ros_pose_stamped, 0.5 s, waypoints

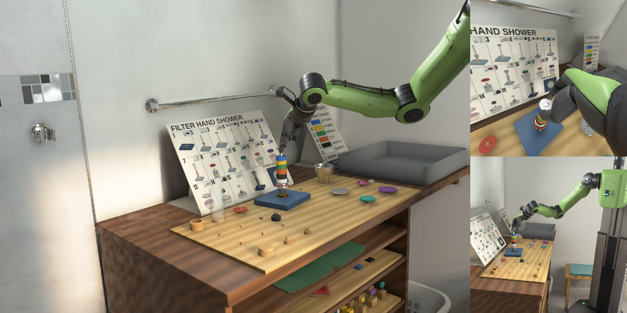R 487 -506 184, 37 -8 -93, -22 -98 0, 16, tips 16 25 124, 15 66 125, 7 45 63, -10 43 56. Base. Camera 770 711 427, -11 -97 -21, -99 13 -6
pose: {position: {x: 0.4871, y: -0.5060, z: 0.1842}, orientation: {x: 0.976, y: -0.108, z: 0.189, w: 0.021}}
gripper: {position: 0.0156}
thumb: {thumb_x: 0.0160, thumb_y: 0.0250, thumb_z: 0.1242}
index: {index_x: 0.0153, index_y: 0.0661, index_z: 0.1252}
middle: {middle_x: 0.0068, middle_y: 0.0452, middle_z: 0.0629}
ring: {ring_x: -0.0101, ring_y: 0.0431, ring_z: 0.0557}
base: {forward: 0.0000, left: 0.0000, turn_left: 0.000}

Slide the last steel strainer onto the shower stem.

pose: {position: {x: 0.4878, y: -0.5064, z: 0.1670}, orientation: {x: 0.977, y: -0.091, z: 0.190, w: 0.018}}
gripper: {position: 0.0002}
thumb: {thumb_x: 0.0170, thumb_y: 0.0360, thumb_z: 0.1219}
index: {index_x: 0.0170, index_y: 0.0548, index_z: 0.1227}
middle: {middle_x: 0.0069, middle_y: 0.0453, middle_z: 0.0630}
ring: {ring_x: -0.0101, ring_y: 0.0431, ring_z: 0.0556}
